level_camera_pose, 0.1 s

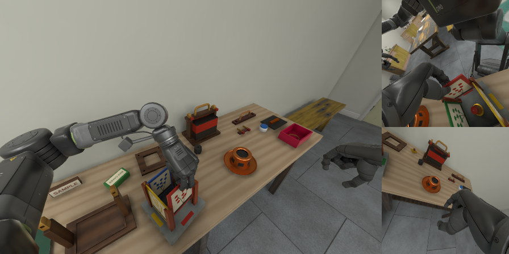R 411 357 244, 1 100 -1, -23 1 97, 25, tips 15 19 124, 15 75 125, 6 43 74, -10 40 66, -21 39 59. L -30 406 247, 3 100 -2, -71 3 70, 0, tips 15 -40 124, 23 -55 125, 7 -54 125, -11 -43 56, -22 -42 51. Base. Camera 660, 0 61 80, 100 0 0
R603589311501600499477501597025t500500500i500500500m500500500r500500500l500500500 L493601312503600498429503570000t500500500i500500500m500500500r500500500l500500500 B500500500

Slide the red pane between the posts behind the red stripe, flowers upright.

Rl500501499 L493612312503600499429503570000t501487496i498507497m499508496l501501501
